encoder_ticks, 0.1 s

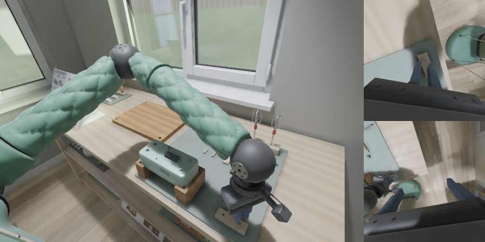R joints -3 118 22 115 -57 93 -147, 564 -478 317, 0 0 -100, 0 -100 0, 110. L joints 111 3 -102 107 107 -74 -19, 541 -252 70, 0 0 -100, -88 47 0, 16. Torso joints 453. Base. Camera 263 -336 553, 60 59 -54, 67 -74 -7
2013,3391,2296,3362,1395,3102,370,110,3313,2083,885,3271,3265,1211,1836,16,453,0,0,2048

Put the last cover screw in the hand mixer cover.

2014,3391,2296,3362,1396,3103,370,110,3307,2081,877,3271,3258,1221,1855,16,452,0,0,2048
